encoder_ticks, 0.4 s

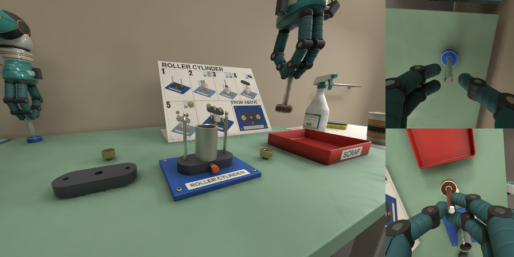R joints 117 67 -66 94 105 -103 -136, 517 -196 194, 0 1 -100, -98 -21 -1, 0, tips 0 -9 145, 12 9 147, -12 2 144. L joints 113 71 -96 41 -70 89 18, 609 508 90, -1 1 -100, 91 41 -1, 22, tips 0 20 145, 12 -19 147, -12 -19 147. Torso joints 409. Base. Head 1 13. Camera 193 2 140, 97 2 -22, 2 -100 0
3377,2811,1293,3113,3243,872,499,0,0,-9,145,12,9,147,-12,2,144,3332,2857,956,2517,1249,3058,2247,22,0,20,145,12,-19,147,-12,-19,147,409,0,0,2048,2064,2194

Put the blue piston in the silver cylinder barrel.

3311,2875,1295,3029,3192,886,390,0,0,-2,142,12,0,143,-12,1,143,3332,2857,956,2519,1248,3058,2248,22,0,20,145,12,-19,147,-12,-19,147,409,0,0,2048,2064,2194
